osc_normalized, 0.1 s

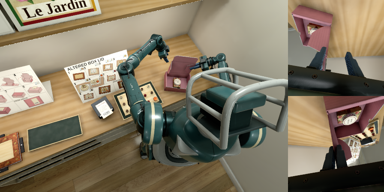R 569 -142 161, -1 79 -62, -100 1 3, 6. L 598 65 219, 6 -53 -84, 100 2 6, 50. Base. Camera -94 296 1063, 40 -7 -91, 3 -100 9

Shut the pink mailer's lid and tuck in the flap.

[0.000, 0.000, 0.000, 0.000, 0.000, 0.000, 0.87, 0.041, -0.036, 0.057, 0.045, -0.018, 0.012, 0.09, 0.000, 0.000, 0.000]
